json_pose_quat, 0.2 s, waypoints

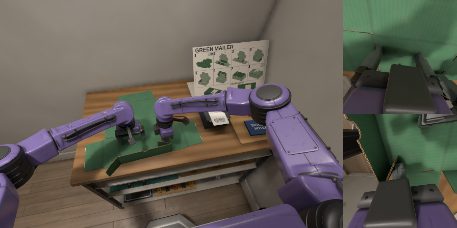R 475 -61 807, -19 7 -98, 98 7 -18, 0. L 530 83 795, 1 0 -100, -1 -100 0, 93. Base. Head -12 52. Camera 121 -16 1476, 60 -13 -79, -21 -98 0
{"right": {"position": [0.475, -0.061, 0.807], "rotation": [0.094, -0.681, -0.725, 0.039], "gripper": 0.000}, "left": {"position": [0.530, 0.083, 0.795], "rotation": [0.000, 1.000, -0.004, 0.004], "gripper": 0.093}, "base": [0.000, 0.000, 0.000], "head": [-0.211, 0.908]}

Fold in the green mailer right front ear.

{"right": {"position": [0.467, -0.048, 0.805], "rotation": [0.107, -0.679, -0.724, 0.065]}, "left": {"position": [0.528, 0.085, 0.783], "rotation": [0.000, 1.000, -0.009, 0.001], "gripper": 0.094}, "base": [0.000, 0.000, 0.001]}
